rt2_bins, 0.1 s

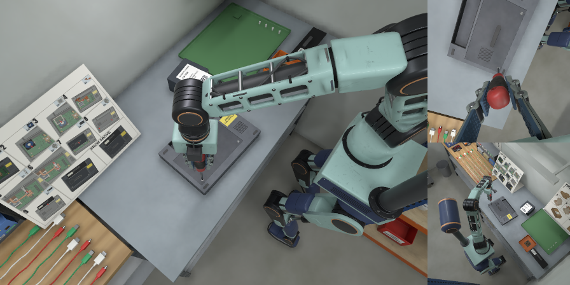R 381 369 190, -1 -1 -100, -82 -57 1, 31. Base. Camera 177 574 884, 27 -36 -89, -79 -61 0

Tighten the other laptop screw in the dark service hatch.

0 129 129 128 127 129 85 214 128 128 128
